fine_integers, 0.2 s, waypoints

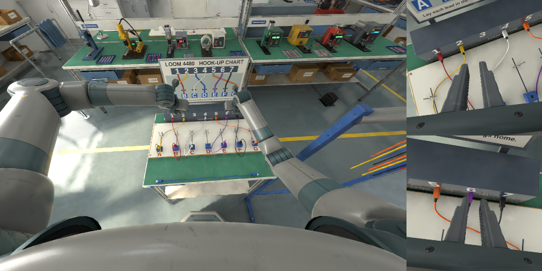R 796 -186 931, 50 3 -86, 7 -100 0, 19. L 686 122 1042, 52 -10 -85, -15 -99 2, 19. Base. Head 0 54. Camera 130 1 1594, 58 0 -82, 0 -100 0
79562,-18557,93117,-30185,-1012,-8156,1872,68592,12219,104181,29542,-2184,8407,1886,0,0,0,-6,9501

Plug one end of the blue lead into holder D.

76697,-21801,103132,-30182,-1017,-8164,1872,62252,2885,101280,27562,-6438,8498,1886,-16,50,1,-18,9498
